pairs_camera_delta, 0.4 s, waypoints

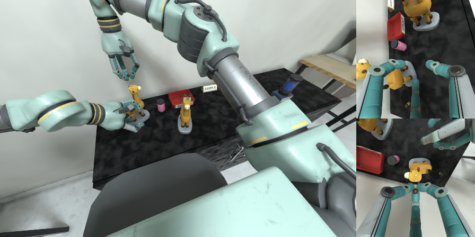R -197 -168 478, 1 65 76, -99 10 -7, 6, tips 0 -12 146, 9 6 146, -9 6 146. L -165 -2 481, 41 6 91, 61 72 -32, 50, tips 0 33 146, 29 -17 146, -28 -17 147. Base. Camera 503, 0 -63 -78

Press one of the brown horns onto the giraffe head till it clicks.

R: position x=-3 y=+9 z=+10 rotation rx=+0.1 ry=+0.3 rz=-0.2 grip=-6 thumb thumb_x=+0 thumb_y=+4 thumb_z=-2 index index_x=-5 index_y=-3 index_z=-3 middle middle_x=+4 middle_y=-3 middle_z=-3 | L: position x=+1 y=+0 z=+0 rotation rx=-0.3 ry=-0.4 rz=-0.2 grip=-1 thumb thumb_x=+0 thumb_y=+0 thumb_z=+0 index index_x=+0 index_y=+0 index_z=+0 middle middle_x=+0 middle_y=+0 middle_z=-1 | base forward=+0 left=+0 turn_left=+0.0
